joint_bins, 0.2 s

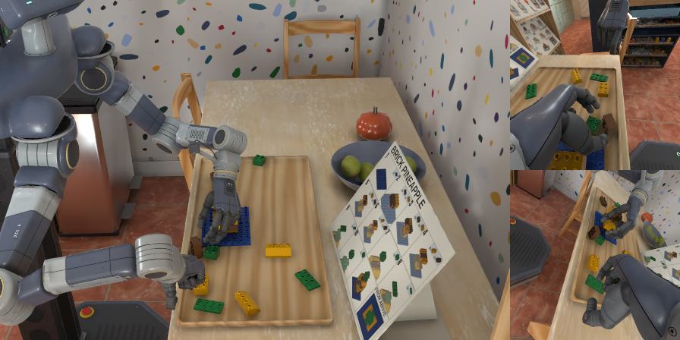R joints 96 58 -79 101 95 -94 -71, 340 -340 829, 0 0 -100, 26 97 0, 20, tips 17 23 106, 17 72 107, 6 43 74, -10 40 66, -22 39 59. L joints 13 41 -57 85 71 -77 -6, 380 -100 814, -48 -21 -85, -41 91 1, 47, tips 15 -15 124, 24 -78 125, 6 -78 125, -10 -40 66, -21 -39 60. Torso joints 494. Base. Camera 512 -1270 1734, 0 84 -54, 100 -1 -2

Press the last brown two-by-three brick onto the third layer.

128 128 128 128 128 128 128 53 128 128 128 128 128 128 128 128 128 128 128 128 128 128 128 128 119 124 127 123 134 123 125 128 128 128 128 128 128 128 128 128 128 128 128 128 128 128 128 128 128 128
